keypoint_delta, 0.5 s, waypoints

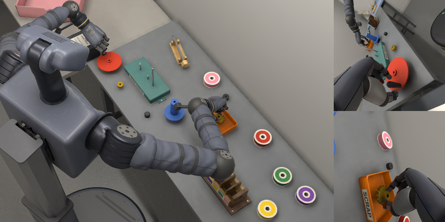R 205 1683 1059, 38 92 -13, 33 0 94, 9, tips 15 30 124, 15 63 125, 7 45 63, -10 43 56, -22 42 51. L -284 1666 1391, 33 93 13, -58 10 81, 17, tips 15 -24 125, 15 -70 126, 7 -44 74, -10 -40 66, -21 -39 60. Base. Camera 1732, 0 84 54, 100 0 0

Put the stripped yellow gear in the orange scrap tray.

R499517500503499509498499492t502515495i502487496m500500500r500500500l501500500 L500499499497501505502501497t500501500i500500500m500500499r500500499l500500500 B500500500
